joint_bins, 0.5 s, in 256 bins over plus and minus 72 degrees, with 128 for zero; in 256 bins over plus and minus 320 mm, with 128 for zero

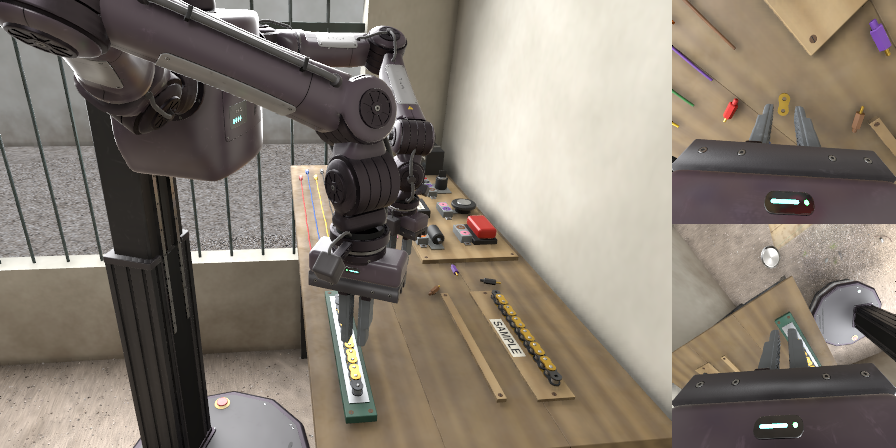R joints -35 124 24 115 -63 17 52, 424 -339 192, 0 0 -100, -100 9 0, 10. L joints 92 34 -120 104 -61 -5 38, 427 150 34, -1 0 -100, 87 -50 -1, 27. Torso joints 807. Base. Camera 514 -845 596, -21 88 -44, 97 24 2

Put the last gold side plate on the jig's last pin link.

128 128 128 128 128 128 128 24 124 126 127 124 132 126 126 62 128 128 128 128
